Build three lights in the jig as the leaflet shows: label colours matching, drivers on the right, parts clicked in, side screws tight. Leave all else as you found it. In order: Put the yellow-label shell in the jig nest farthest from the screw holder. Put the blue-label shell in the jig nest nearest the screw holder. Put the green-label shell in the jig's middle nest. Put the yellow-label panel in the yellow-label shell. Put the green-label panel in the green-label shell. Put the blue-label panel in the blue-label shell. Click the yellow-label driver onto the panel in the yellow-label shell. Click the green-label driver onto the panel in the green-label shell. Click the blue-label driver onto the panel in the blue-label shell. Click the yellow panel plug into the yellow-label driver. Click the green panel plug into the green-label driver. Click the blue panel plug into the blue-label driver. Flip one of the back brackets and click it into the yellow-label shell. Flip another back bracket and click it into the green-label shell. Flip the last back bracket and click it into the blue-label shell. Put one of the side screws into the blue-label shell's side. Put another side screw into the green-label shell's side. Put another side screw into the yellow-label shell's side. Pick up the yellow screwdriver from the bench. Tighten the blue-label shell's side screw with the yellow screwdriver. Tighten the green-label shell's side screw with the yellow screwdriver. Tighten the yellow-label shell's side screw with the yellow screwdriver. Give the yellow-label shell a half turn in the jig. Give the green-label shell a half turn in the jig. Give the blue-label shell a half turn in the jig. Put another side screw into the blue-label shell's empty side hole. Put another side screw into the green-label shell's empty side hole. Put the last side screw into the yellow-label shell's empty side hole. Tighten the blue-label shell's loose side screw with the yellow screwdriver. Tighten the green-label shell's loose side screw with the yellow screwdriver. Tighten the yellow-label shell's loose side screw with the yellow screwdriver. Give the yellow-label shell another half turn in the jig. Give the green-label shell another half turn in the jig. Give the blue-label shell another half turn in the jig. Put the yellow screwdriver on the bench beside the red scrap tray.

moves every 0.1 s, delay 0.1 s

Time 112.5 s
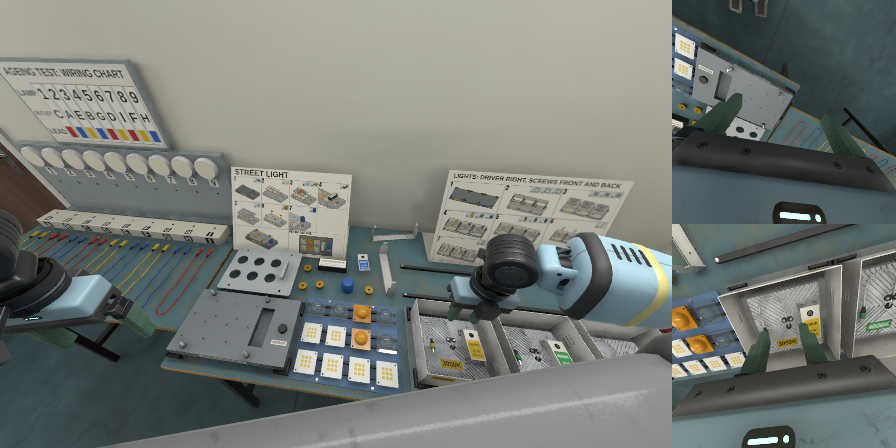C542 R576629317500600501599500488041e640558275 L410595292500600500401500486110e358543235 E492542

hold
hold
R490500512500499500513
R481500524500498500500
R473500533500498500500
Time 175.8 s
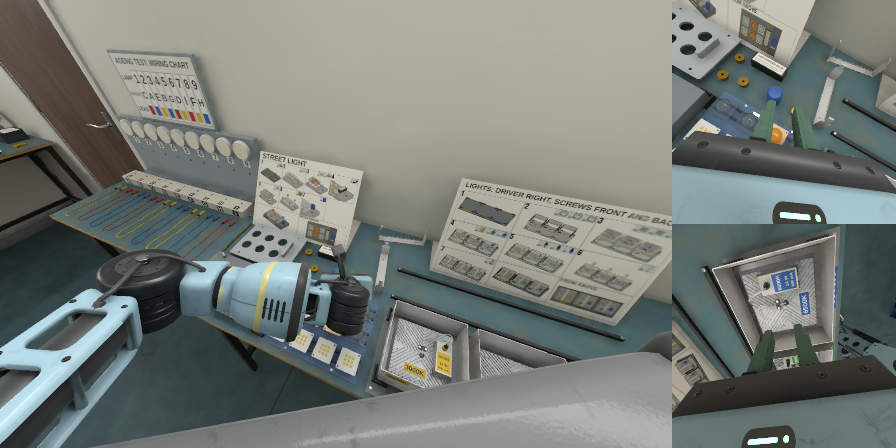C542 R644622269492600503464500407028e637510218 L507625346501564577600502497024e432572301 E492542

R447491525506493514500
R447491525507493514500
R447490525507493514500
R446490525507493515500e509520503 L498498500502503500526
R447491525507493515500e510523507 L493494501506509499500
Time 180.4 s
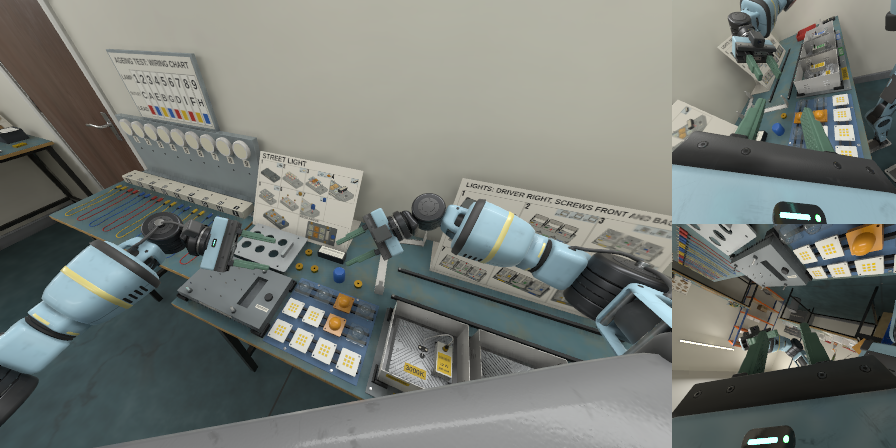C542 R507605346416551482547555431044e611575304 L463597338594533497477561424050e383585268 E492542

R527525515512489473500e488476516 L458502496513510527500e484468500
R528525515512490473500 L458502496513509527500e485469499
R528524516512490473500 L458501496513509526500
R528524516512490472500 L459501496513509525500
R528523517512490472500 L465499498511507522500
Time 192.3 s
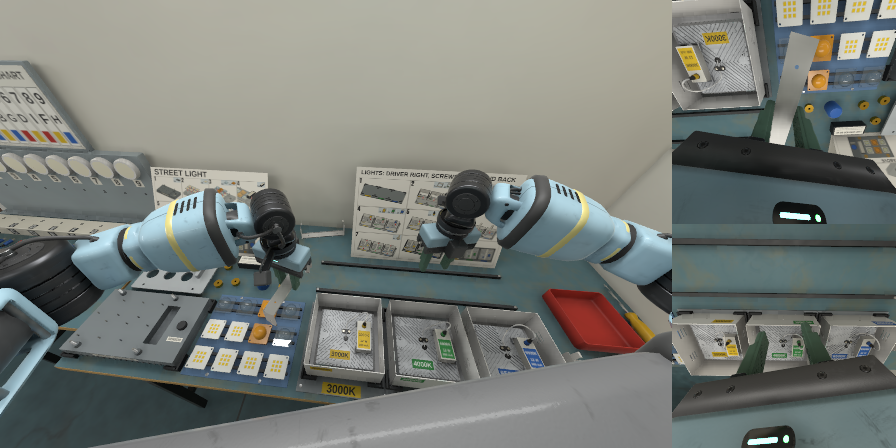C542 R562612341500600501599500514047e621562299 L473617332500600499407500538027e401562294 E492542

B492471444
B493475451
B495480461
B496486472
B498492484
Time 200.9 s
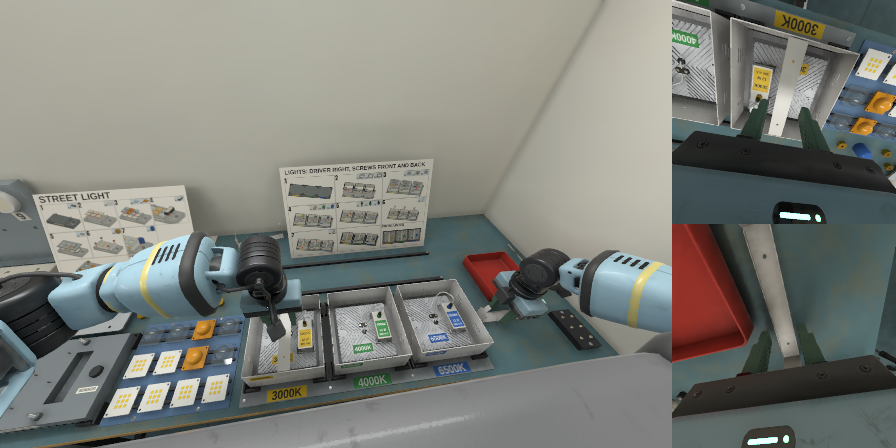C542 R618656332500600500511500401038e641562270 L470628313501600499401501487043e397571289 E492542

R500508499
hold
hold
R499501500500499500463
hold
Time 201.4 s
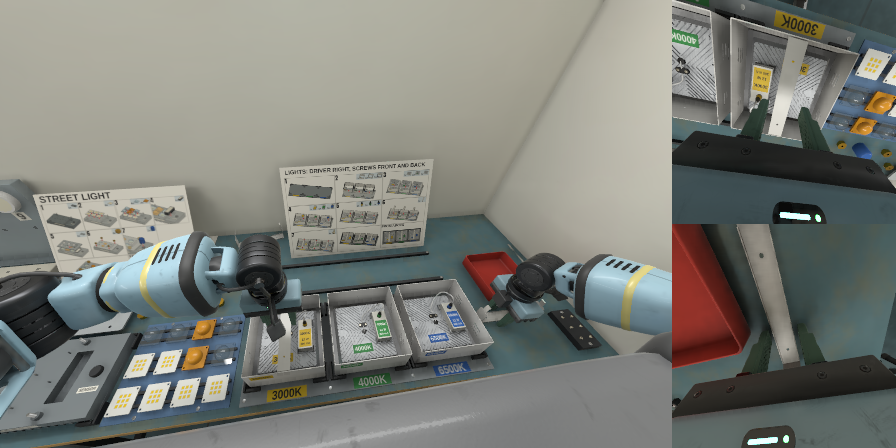C542 R618658332500600500511500401037e641563271 L470628313501600499401501487043e397571289 E492542

hold
R500501501
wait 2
R500485501
R499468501
R497455500
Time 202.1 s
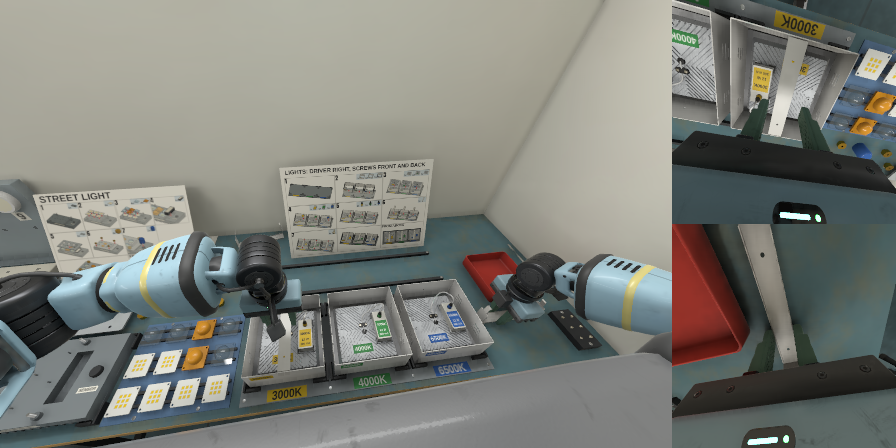C542 R618656332500600500512500401027e641562270 L470628313501600499401501487043e397571289 E492542

R491453498
R475461496
R460473495
R452480494
R450481494 L500499500500500499508
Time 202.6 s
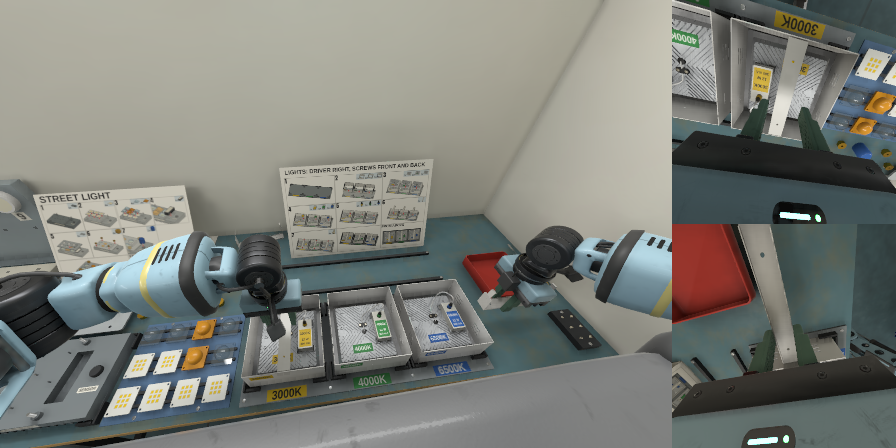C542 R605634331500600500511500401027e643556269 L470628313501600499401501487043e397571289 E492542

R450482493500500501500 L501495502499498492500
R450482494501499503500e492506517 L503491504497496483500
R449482495503497506500e492504516 L503487505496495477500
R448482495505495510500 L503485506495494473500
R447483496507492515500 L504483506495494472500
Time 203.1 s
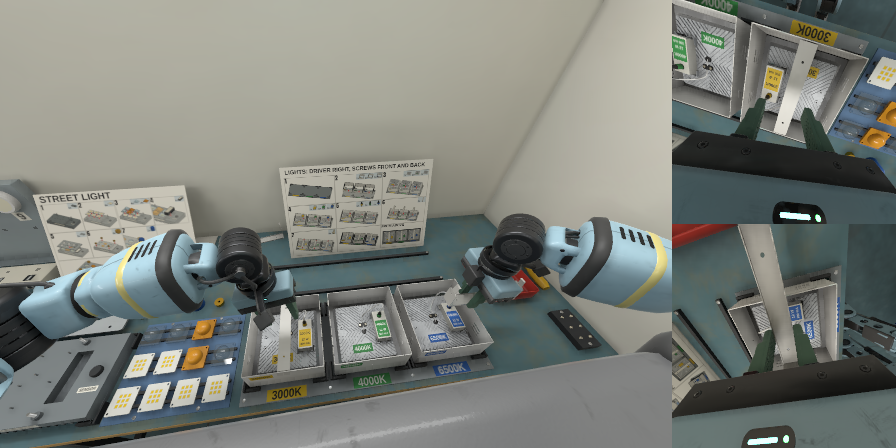C542 R580625328496600503513503401027e640559276 L471624315522597496404521481051e390572283 E492542

R446483497509489520500 L504482507495494472500
R448484497510488523500 L504481507495493471500
R451483498511487525500 L503481507495493471500
R452483498512487525500 L502480508495494472500
R453483498512487525500 L502480508495494472500
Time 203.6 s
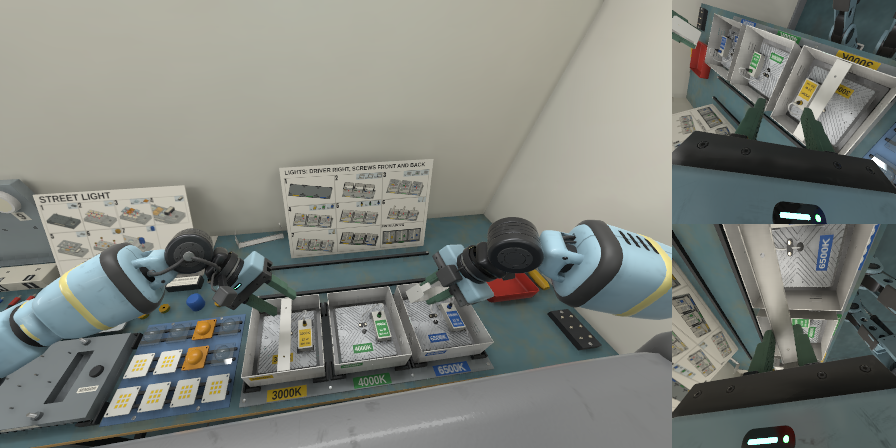C542 R552616326459590514527526407027e639561276 L473614319569572494431564467051e380579269 E492542

R453483497512487525500 L502479508495493471500
R453482497512487526500e496510504 L501479508495493471500
R454481496512487526500 L502478508495494471500
R455481497512487525500 L506479508496494472500
R456481497512487525500 L521482508496495477500
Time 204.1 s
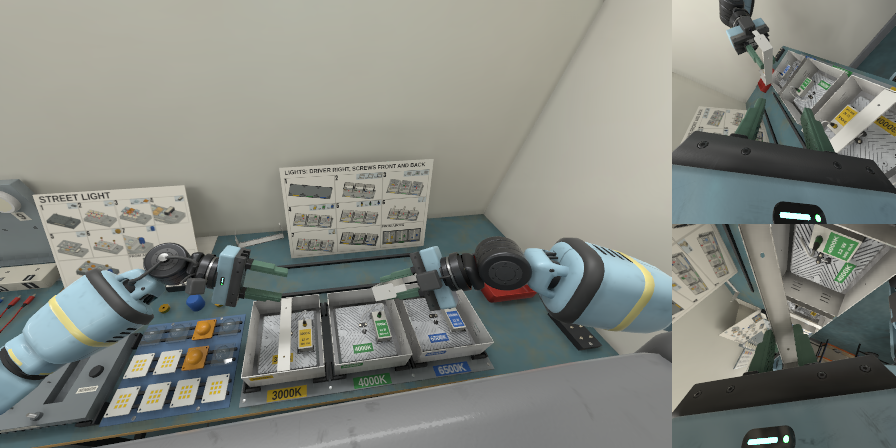C542 R526606324420558515528558424027e637566278 L474602323596526500477586454051e380590258 E492542

R457481496512488525500 L536487507497496482500
R458481495512488525500 L538493504498498490500e523516510
R459482495511488524500 L531498501e515506511
R466484496509490520500 L517498501
R475489496507493515500
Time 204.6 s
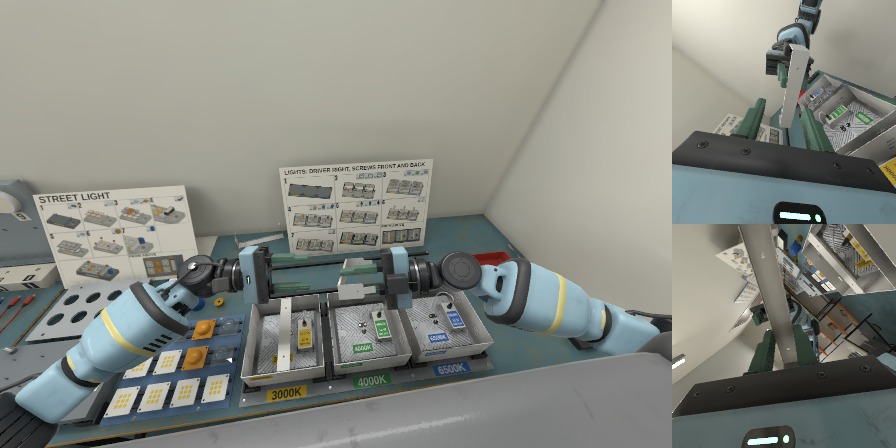C542 R502596321401514501511582444027e623589282 L489597326600500506503587450051e390600260 E492542

R487494497505496508500
R496498499
hold
hold
hold
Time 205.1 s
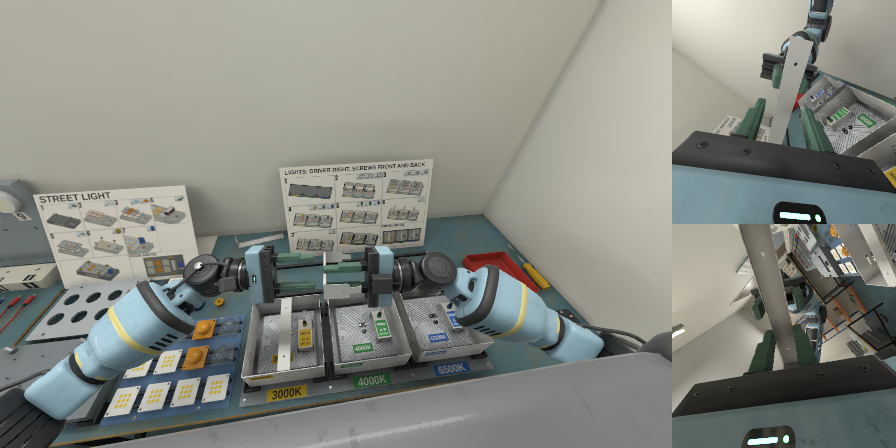C542 R496593320400500494503587450027e615599281 L490597326600500506503587450051e391601261 E492542

L508502500500500500490
L516503500
L518502500
L515500500
L509500500
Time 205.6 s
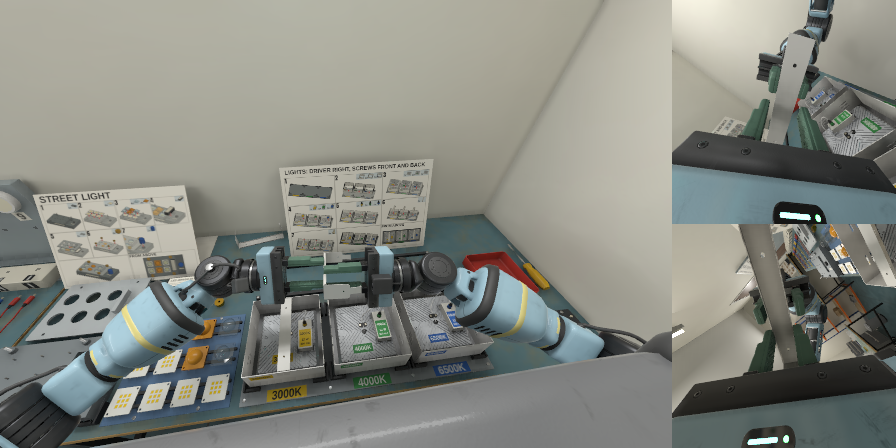C542 R496593320400500494503587450027e615599281 L496597327600500506503586450041e394602263 E492542

L503500500
hold
L500500500500499500460
hold
hold
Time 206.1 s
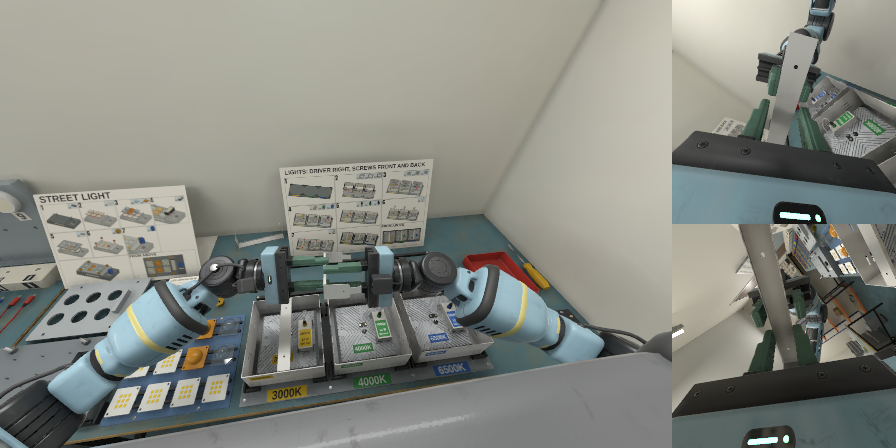C542 R496593320400500494503587450027e615599281 L498597327600500507503587450034e395602264 E492542

hold
hold
hold
R500500500500500501520
hold
R500500500500500500500
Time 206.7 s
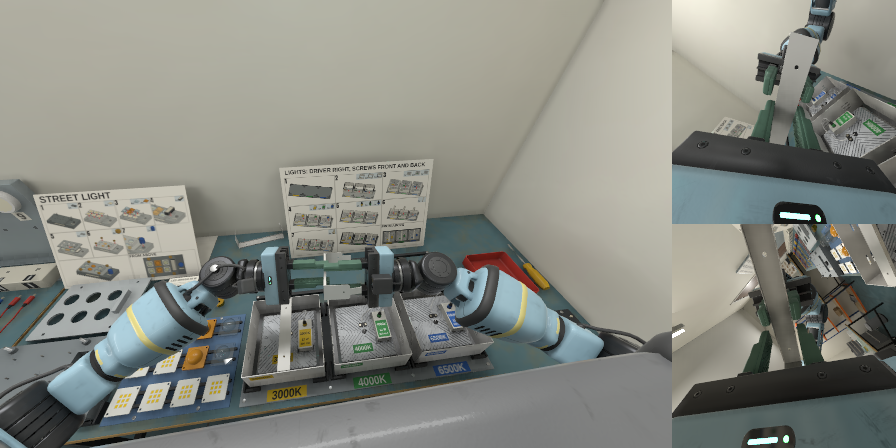C542 R496593320400500494503587450043e615599281 L498597327600500507503587450027e395602264 E492542

hold
R508500500
R523501501
R536502500501499499500 L496501499500501503500
R543503498503496496500 L489504497501502509500
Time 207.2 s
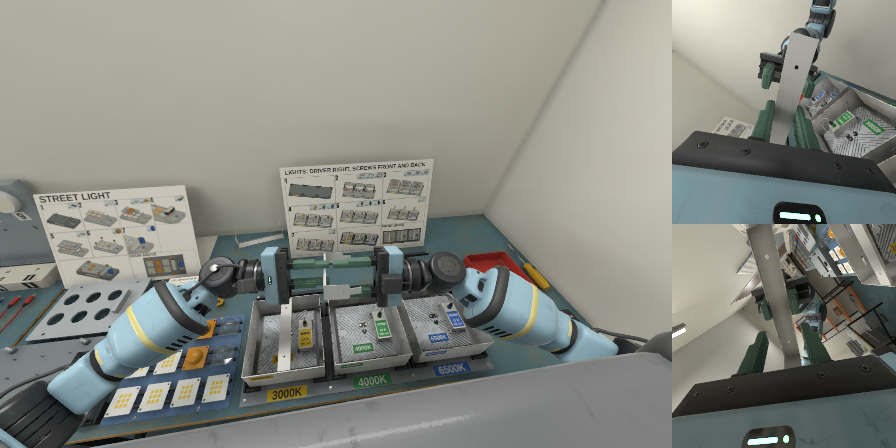C542 R505594320400501494504587451047e620597276 L497598326600502506501587450027e394601264 E492542

R535508494507492492500 L494508496503504517500
R518514490511487486500 L509512495505506524500
R507519490514484482500 L520514495505507529500
R507522493514484480500 L522514496505507531500
R513524496513486478500 L521514496506507531500
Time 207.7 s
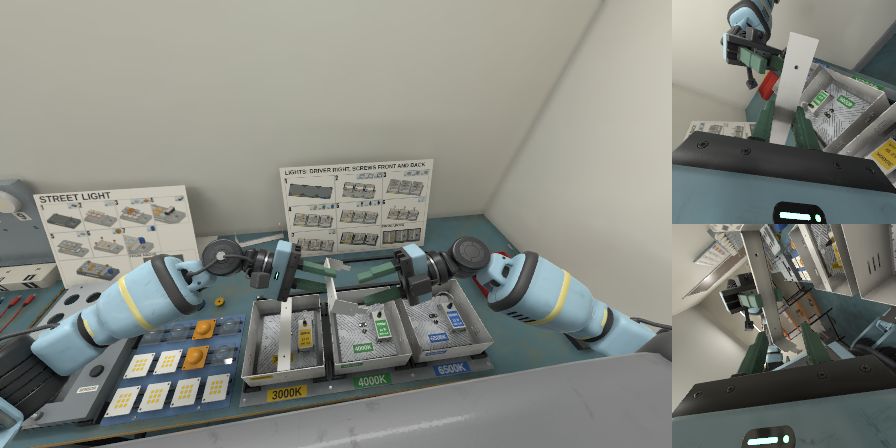C542 R515600316406525476532590470047e625590278 L501603324592539498464583457027e391588274 E492542

R518523500513488477500 L521513495506507530500
R523522506513489476500 L519513495505507530500
R527521511513490475500 L518512496505506531500
R531518516513492474500 L518511497506506531500e551461533
R536514520513495474500 L519510497506507531500e558462528
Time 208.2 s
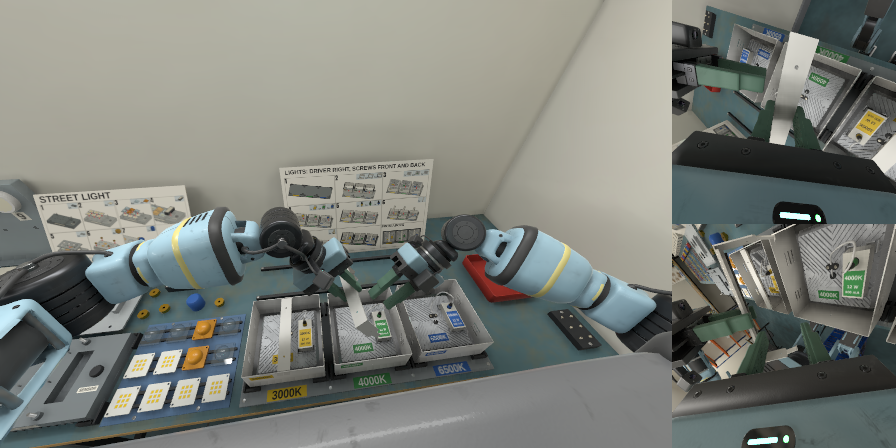C542 R527612319433568470571570501047e624581288 L511610322555583495419552472027e407568295 E492542

R540510523513497474500 L518510496506507530500
R543506526512498473500 L518509496505507530500
R545500528512500473500 L515510497505506526500
R546495530513501474500e501480509 L510515498504504518500
R548493527511502477500 L505515499502502509500
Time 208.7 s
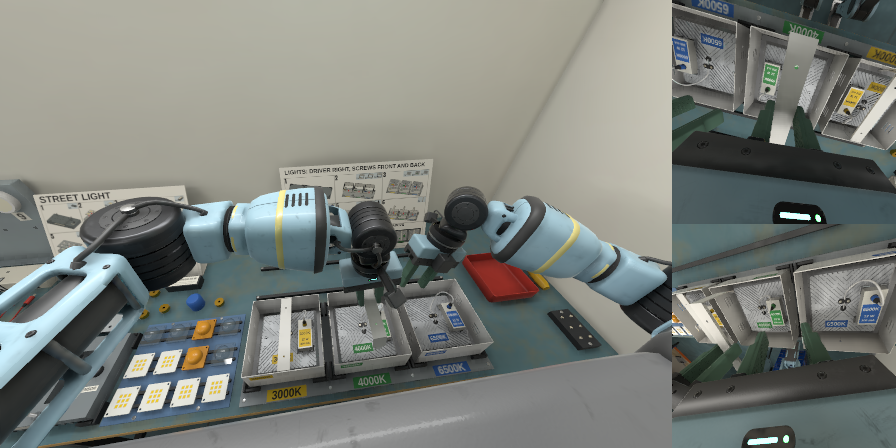C542 R549615333476596488595526516047e624572293 L520616321505600499401505486027e440552306 E492542

R549493522509503481500 L501507499500501503500
R551496515506502488500
R551501507503500495500 L501499500
R546504502
R536504501500500499500
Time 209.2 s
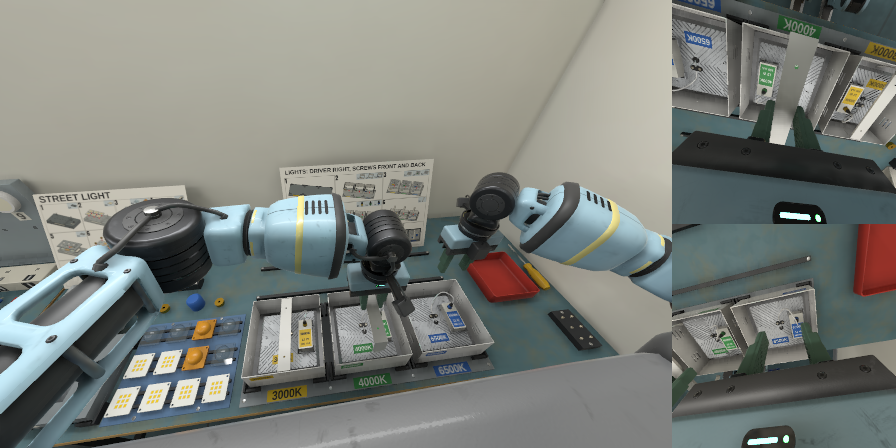C542 R577613342499600500599501515047e631564289 L521619320500600500401500487027e447552305 E492542

R523503501
L499500500
R502501500
hold
R500500500
L499504500
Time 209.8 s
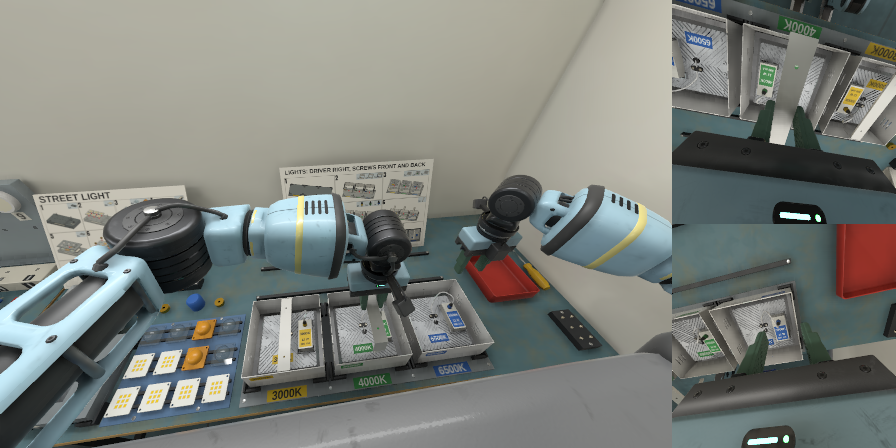C542 R585614342500600500599500515047e635561283 L521619320500600500401500487027e447552305 E492542

L496512499501500500500
L495517499
L497518500
L499518501
L500520500
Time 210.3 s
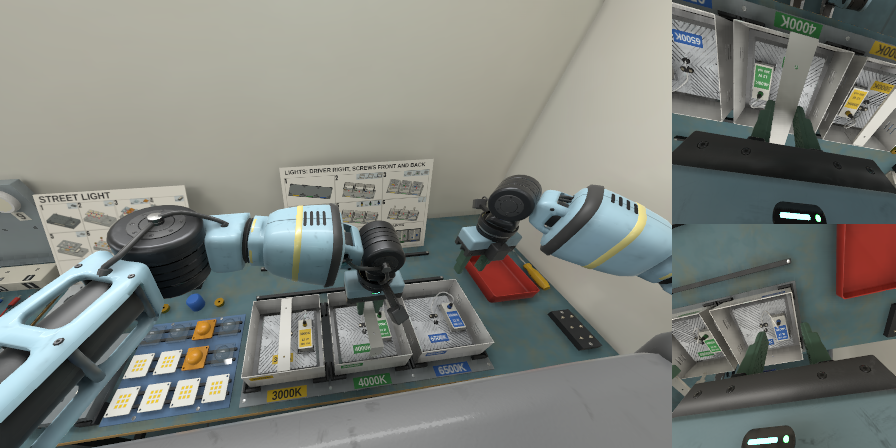C542 R585614342500600500599500515047e635561283 L520625320500600501401501487027e446555305 E492542

L500522500
L500523500
L500521500
L500516500
L500512500
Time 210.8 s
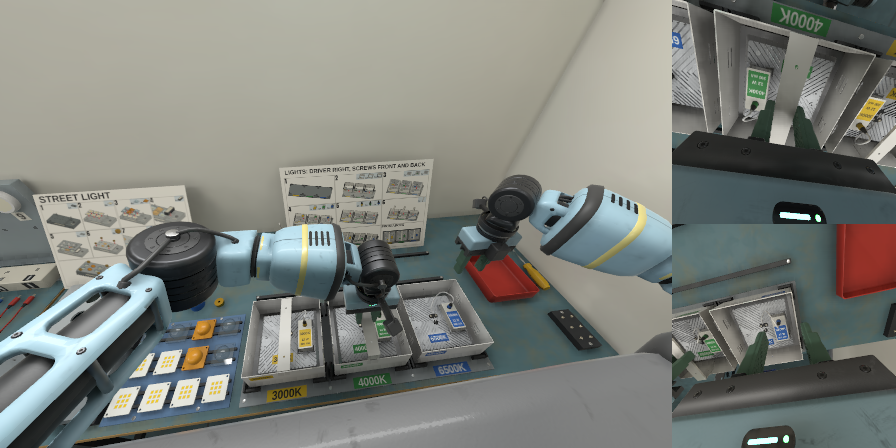C542 R585614342500600500599500515047e635561283 L520638320500600501401500487027e447563304 E492542

L500510500
L500507500
hold
hold
hold
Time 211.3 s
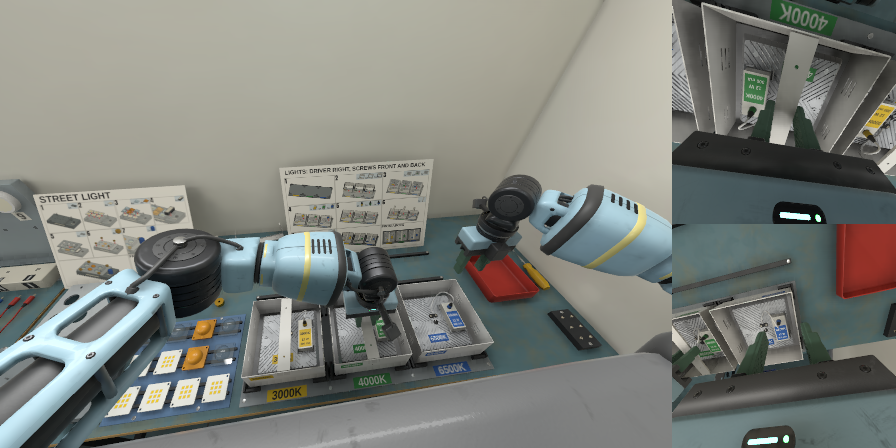C542 R585614342500600500599500515047e635561283 L520641320500600501401500487027e448564303 E492542

L500506501
L500509501
L500509500
L500508500
L500505500
L500502500
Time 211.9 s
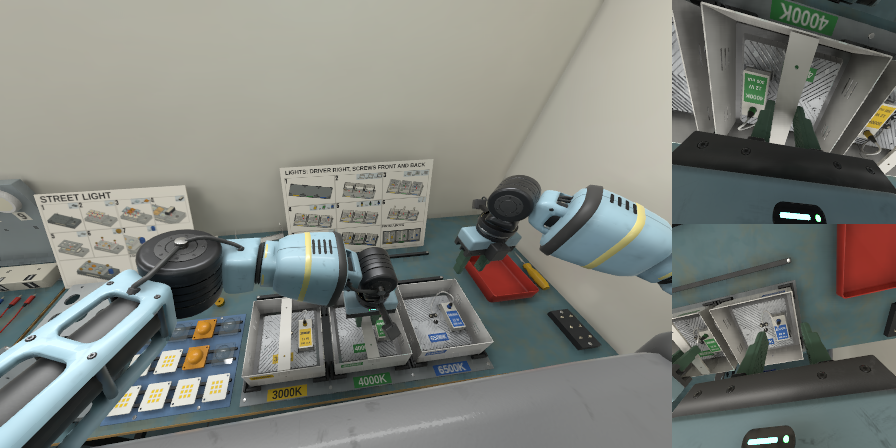C542 R585615342500600500599500515047e635561284 L520641320500600501401501487027e448564304 E492542

L500501500
hold
hold
hold
hold
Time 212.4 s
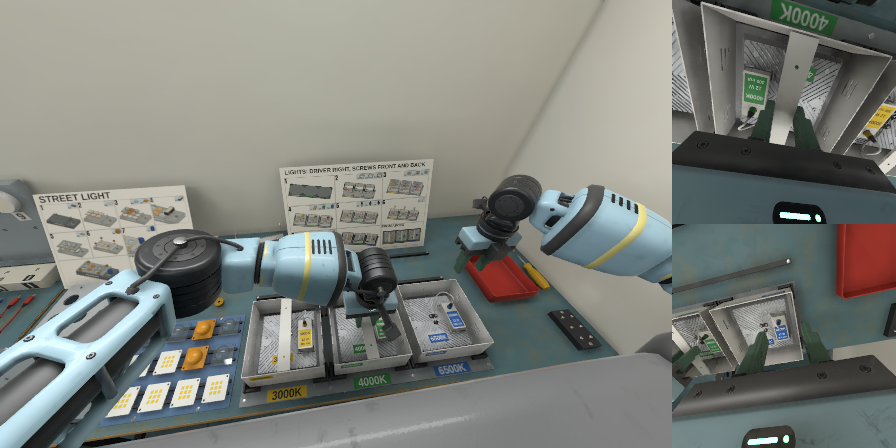C542 R585614342500600500599500515047e635561283 L520641320500600501401500487027e448564303 E492542

R500491500 L500501500500500500516
R500483500
R500486500
L500498500
L500487500
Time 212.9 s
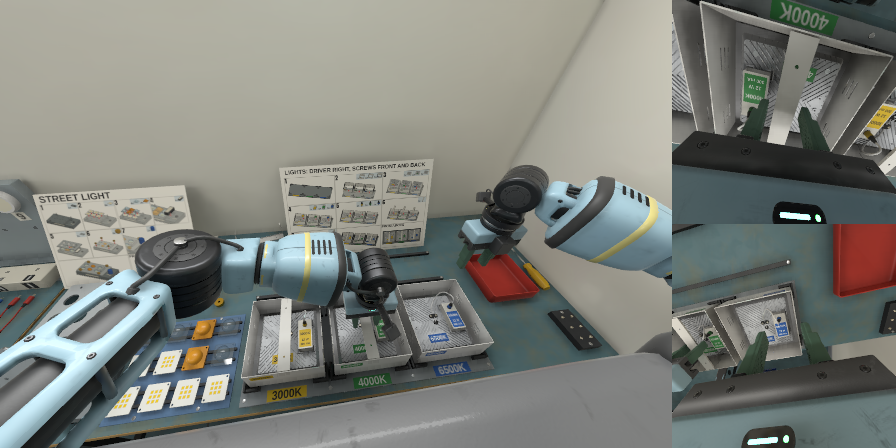C542 R585609342500600500599500515047e635560284 L520641320500600501401500487043e448564303 E492542

L500473500
L500462500
L499456500
L500454500
L500456499
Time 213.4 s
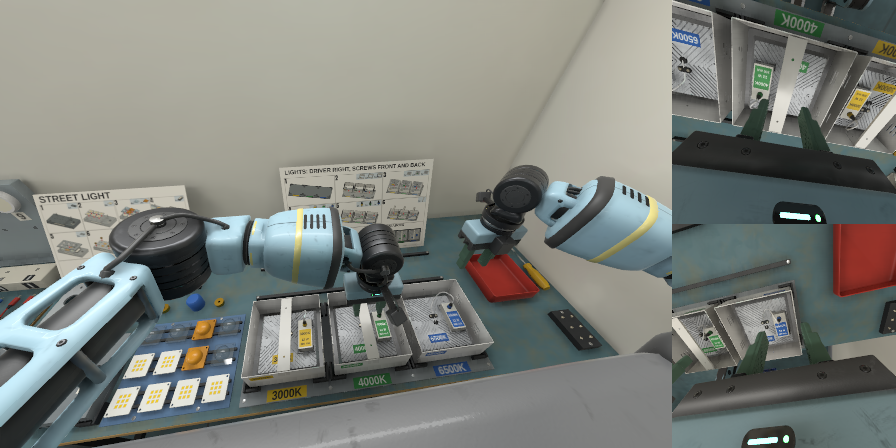C542 R585609342500600500599500515047e635560284 L520621320501600501401501487043e445553305 E492542

L500464499
L500474500
L500487500
L500496500
hold
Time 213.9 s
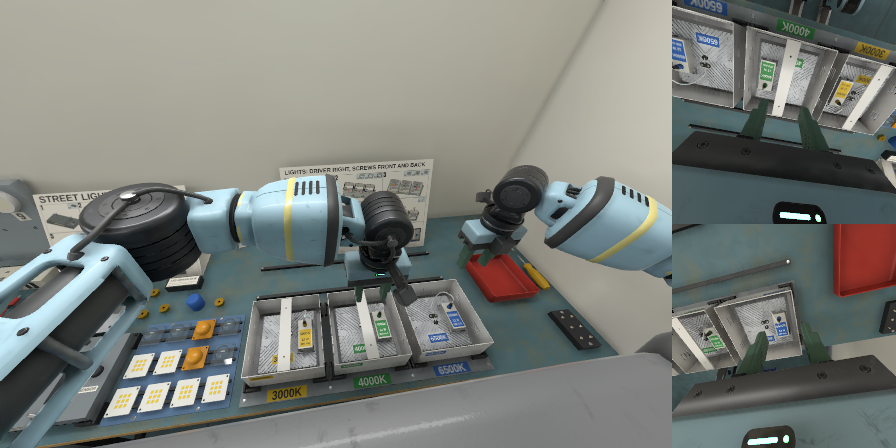C542 R585610342500600500599500515047e635560284 L520609320501600501401501487043e444547306 E492542

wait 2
B501503504
B502508512
B503514521
R498499500500500500500 B505519529
B506524536
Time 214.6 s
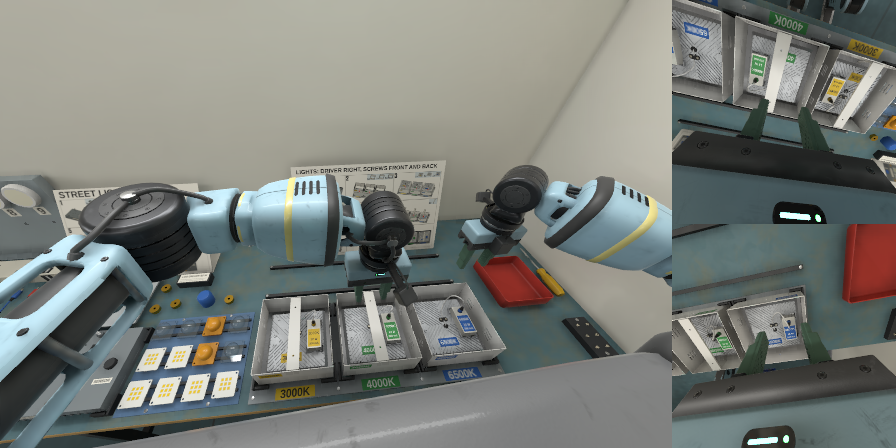C542 R585610342500600500599500515047e636560282 L520609320500600501401500487043e446547306 E492542

B507528542
B507531547
R499500500 B508534551
B508536553
B508537555
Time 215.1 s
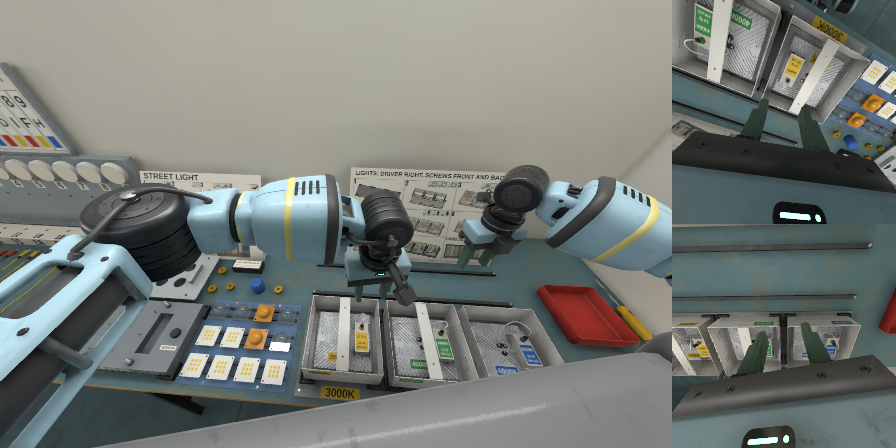C542 R585609342500600500599500515047e638560280 L520609320500600501401501487043e448547306 E492542

B508536555
B508535553
B507533550
B507531546
B506527541
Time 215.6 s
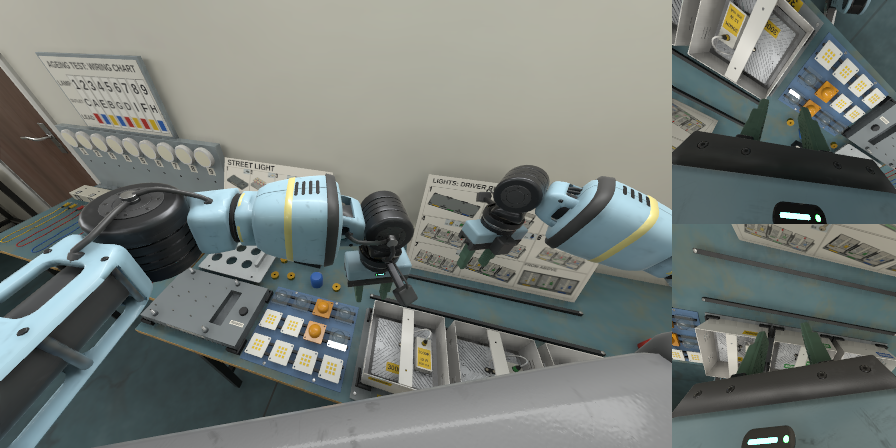C542 R585609342500600500599500515047e638560281 L520609320501600501401501487043e448547306 E492542

B505523534
L501500500500500501500 B504518527
B504512519
B502506511
hold
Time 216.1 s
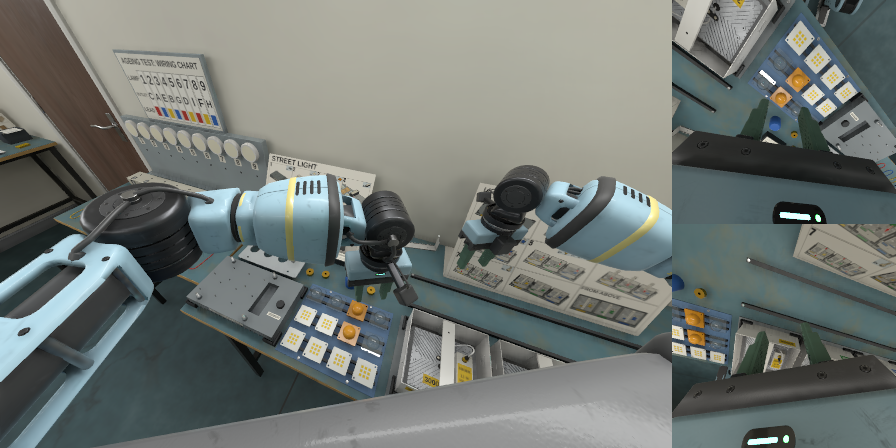C542 R585609342500600500599500515047e636560283 L520609320500600501401500487043e446547306 E492542

hold
hold
hold
hold
hold
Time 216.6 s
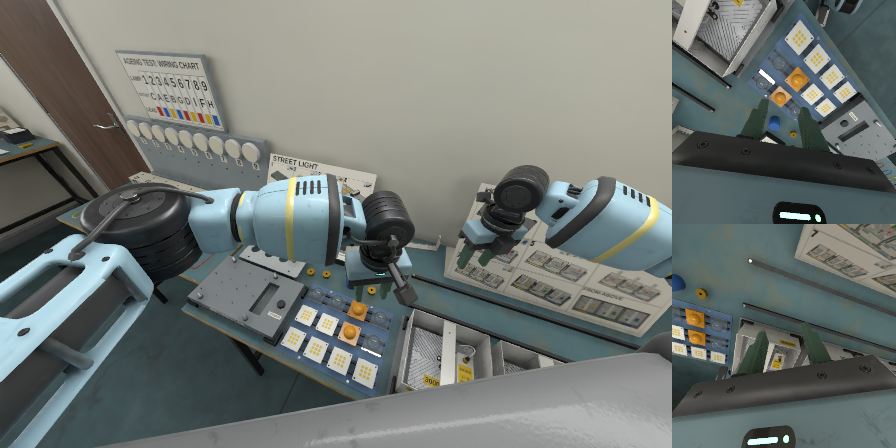C542 R585609342500600500599500515047e635560283 L520609320500600501401500487043e445547306 E492542

hold
R500501500
R500507500499500500500e500509501 L500507499499500500500e499508503
R500517499498500500500e500521503 L500517499498500500500e498520509
R500526499498500500500e501531504 L500525499498500500500e497531514
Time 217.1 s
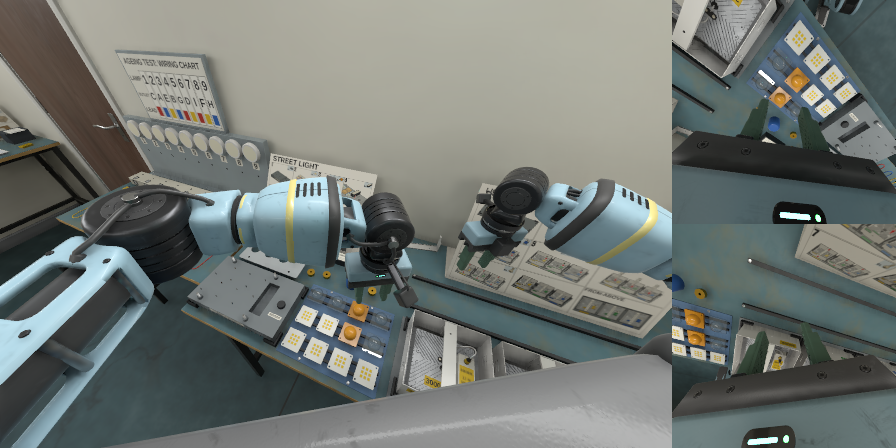C542 R585611341500600499599500515047e635560282 L520610318500600500401500487043e445547305 E492542

R501527500e502533503 L500526500e497533514
R501523500e502530502 L500524500e498530512
R500520500e502527502 L500521500e499526511
R500518500e502525502 L500518500e499525510
R500517500501500500500e502525502 L500516501501500500500e499524509
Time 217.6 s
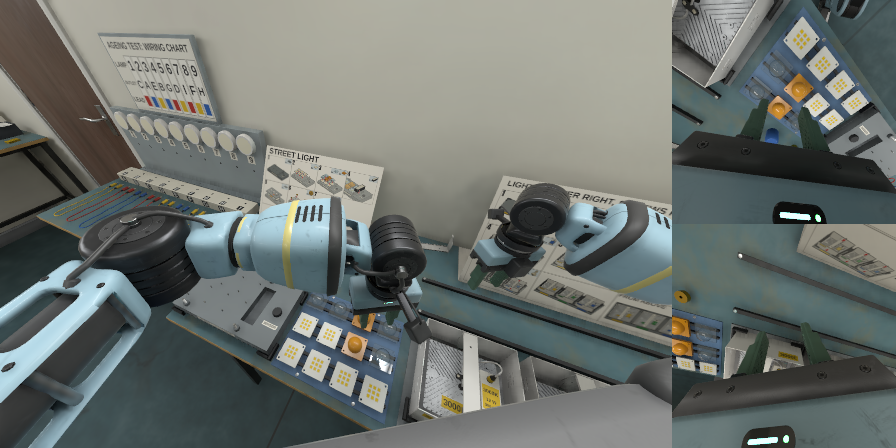C542 R587611327500600498599501515047e638565271 L522610305500600499401500487043e446551299 E492542

R500516501e501526502 L500516501e499523508
R500514501501500500500e501525502 L500514501501500500500e500522507
R500507501501500500500e500521502 L500508501501500500500e500516506
R500500501501500500500e500512501 L500501501501500500500
hold
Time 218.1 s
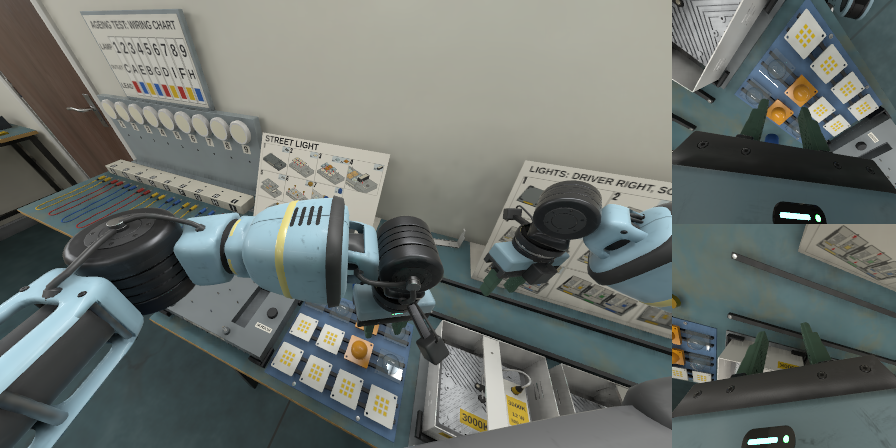C542 R588605322500600500599500515047e640564266 L523605300500600500401500487043e446549297 E492542

hold
hold
hold
R495501504500509500525
R489500510500520500500
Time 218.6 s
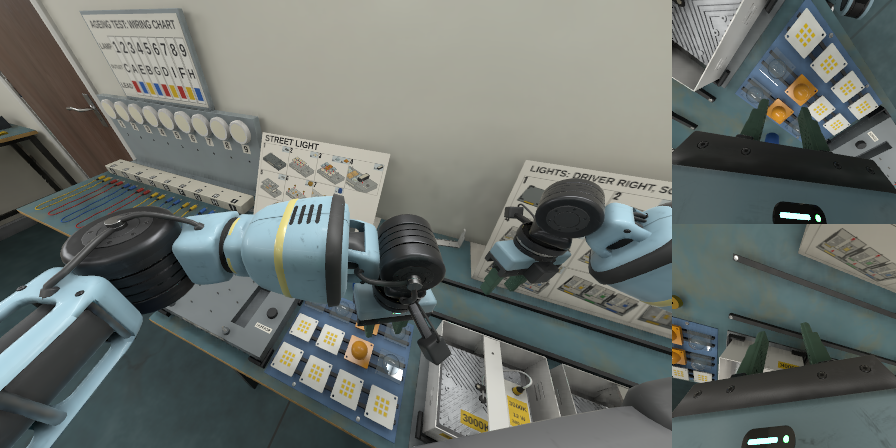C542 R588605322500600500599500513047e639565266 L523604300500600501401500487043e446549297 E492542

R484499514500526500500e487508520
R482499515499529500500e488501521
R482499516500531500500e487499521
R482499516500532500500e487498520
R482500516500532500500e486499520
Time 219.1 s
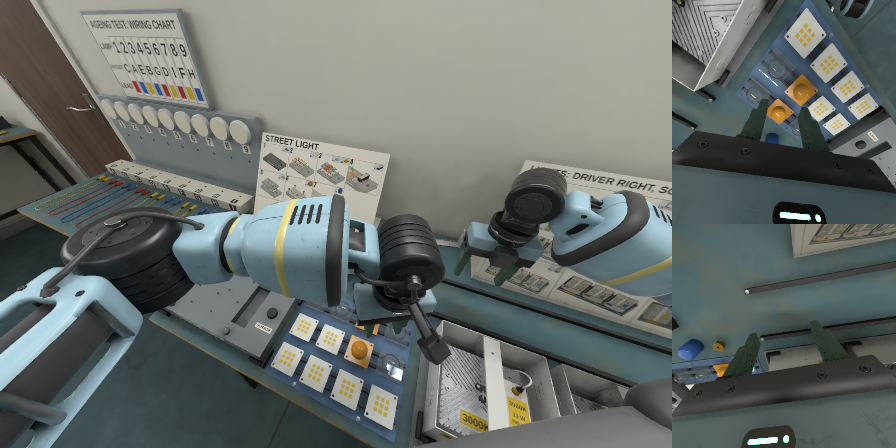C542 R579604330500600500592500462072e633568276 L523605300500600501401500487043e446549297 E492542

R482499516500531500500e487498519
R482499515500531500500e486498519
R482498515500531500500e486495518
R482499516500531501500e484497518
R481499517500531501500e485497517
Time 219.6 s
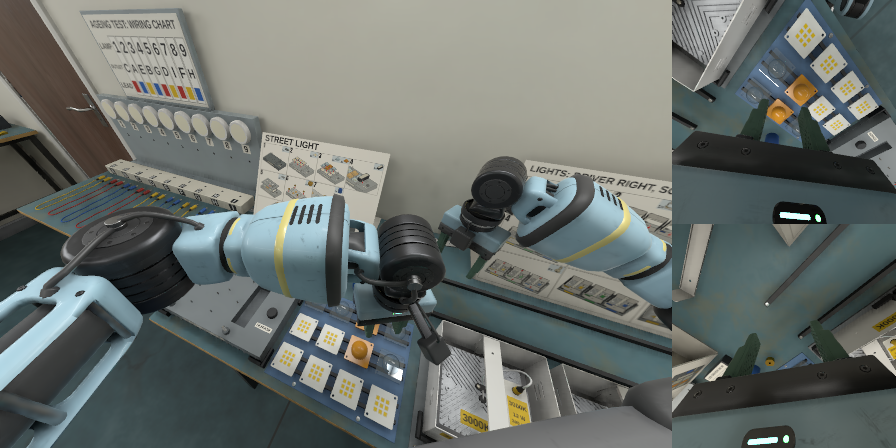C542 R569603339500600500556500417072e625566287 L523605300500600501401500487043e446549297 E492542

R481500516500531500500e484496517
R482498517500532500500e483498516
R485498520500532500500
R489500526500529500500
R498499538500521500500
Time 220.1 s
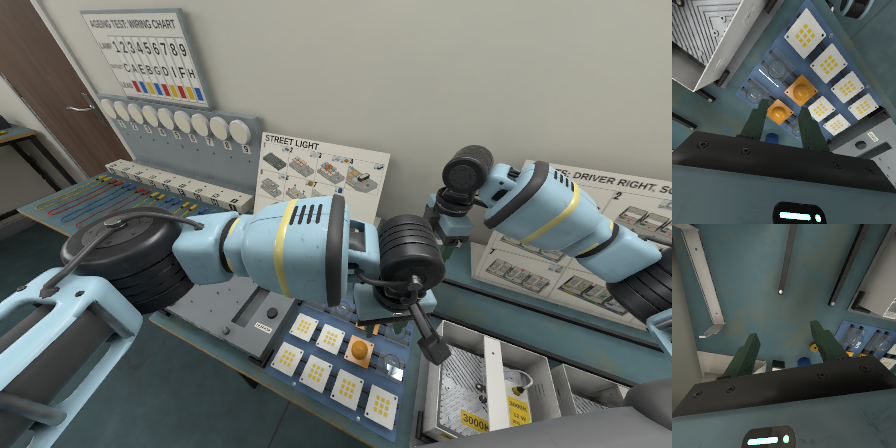C542 R560602349500600499500499400072e616565296 L523604300500600501401500487043e446549297 E492542

R509500548500513500500
R517502552
R520507550501501500500
R517521541
R513535529
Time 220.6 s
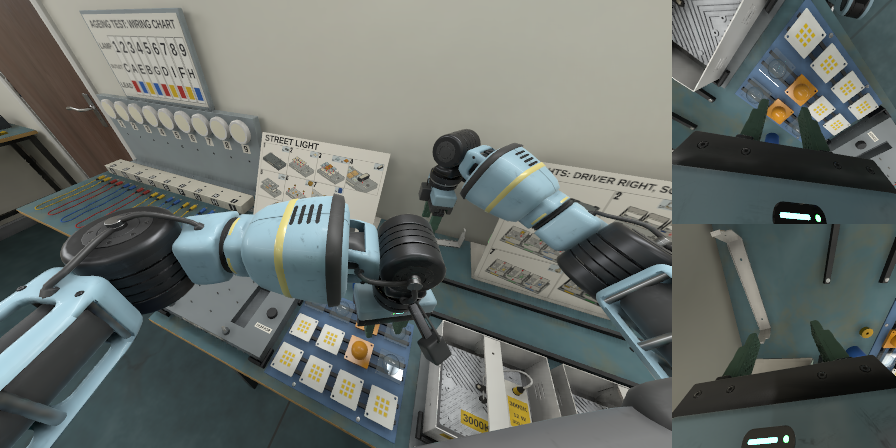C542 R566604374500600499482499402072e602562305 L523604300500600501401500487043e446549297 E492542

R507538516e487508503
R503533506e495508499
R501519501
hold
hold
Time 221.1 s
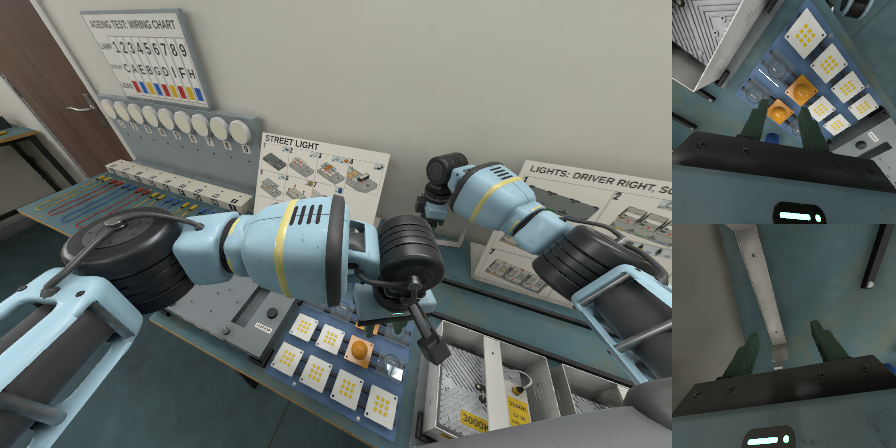C542 R569619380500600500483500401072e595566307 L523605300500600501401500487043e446549297 E492542

hold
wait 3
R501501500
hold
R501500500
hold
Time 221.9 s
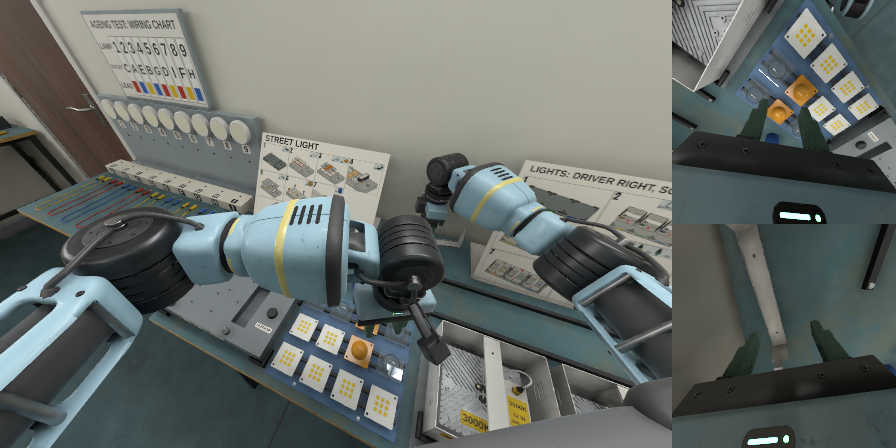C542 R569619380500600500483500401072e595566307 L523605300500600501401500487043e446549297 E492542

hold
R503514501500501500488
R506527503
R505529502500501500500
R502522502
R502512500
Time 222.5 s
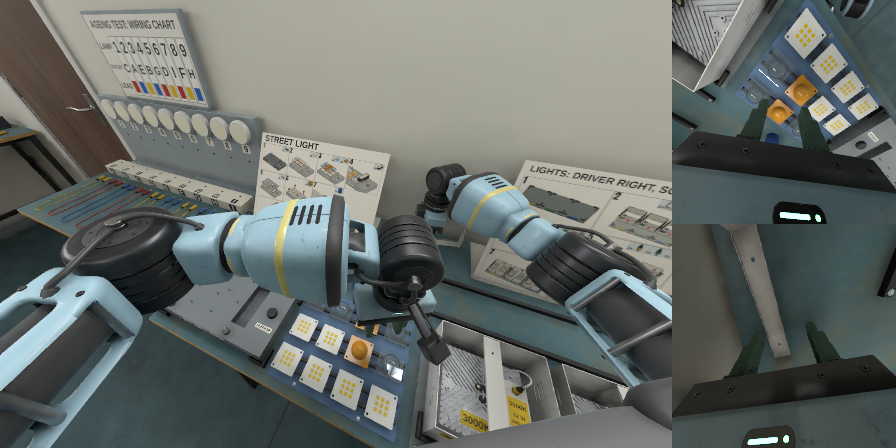C542 R571628380500600500482500402060e594569307 L523605300500600501401500487043e446549297 E492542

R501503500500500500500
hold
R500501500500500500460
R500501500500500500460
R500501500499500500460
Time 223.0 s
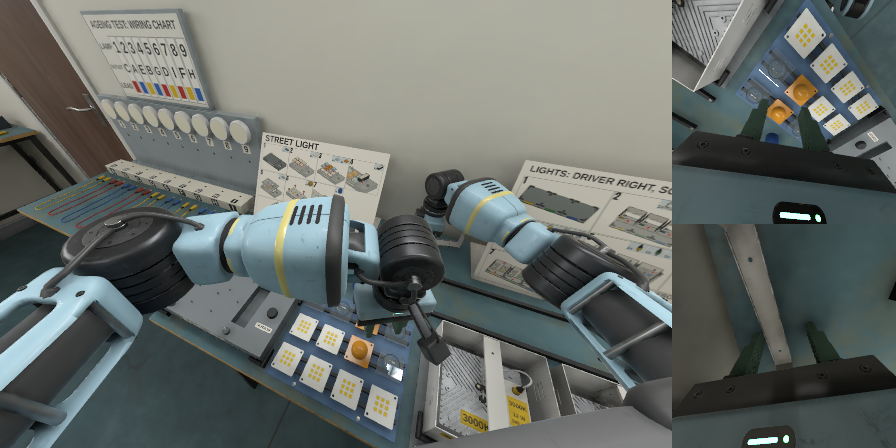C542 R571631381500600500482500402053e593570307 L523605300500600501401500487043e446549297 E492542

R500501499499500500462
hold
hold
hold
hold
R499487498
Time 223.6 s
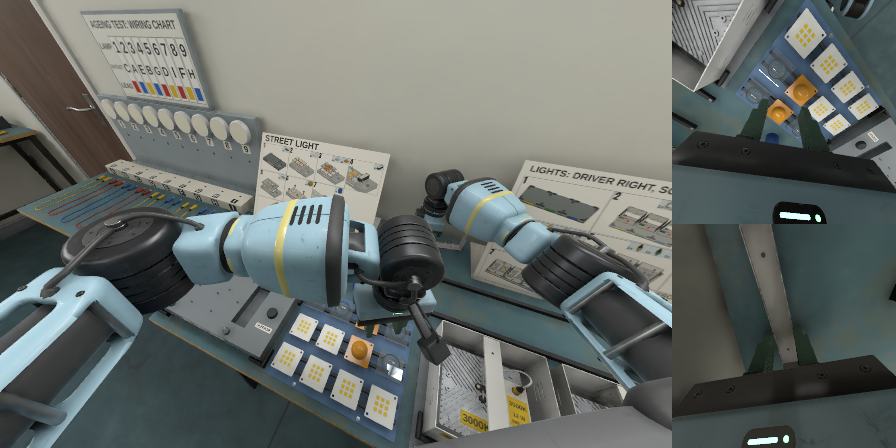C542 R572631381500600500482500402027e593570307 L523605300500600501401500487043e446549297 E492542

R498471495
R497457494
R496454489
R491460478e522489493
R486469467
